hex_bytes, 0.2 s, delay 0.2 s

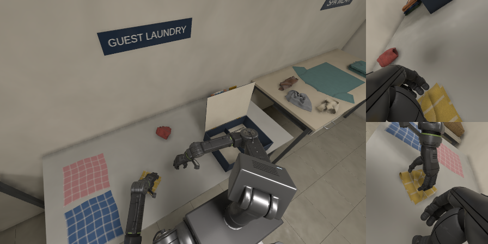R 34 953 430, 11 99 0, -99 11 -4, 24, tips 13 21 105, 17 58 105, 4 57 106, -11 58 102, -23 59 91. L -131 1059 369, 1 100 1, -38 1 -93, 61, tips 13 -3 105, 17 -76 105, 3 -76 105, -11 -77 102, -23 -78 91. Base. Camera 1116, 4 77 64, 100 -5 0

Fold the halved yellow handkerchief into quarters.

800800800800800800B3E8008008008008008008008008008008008008008008008077F988C7E87F78023D1800800800800800800800800800800800800800800800800800800
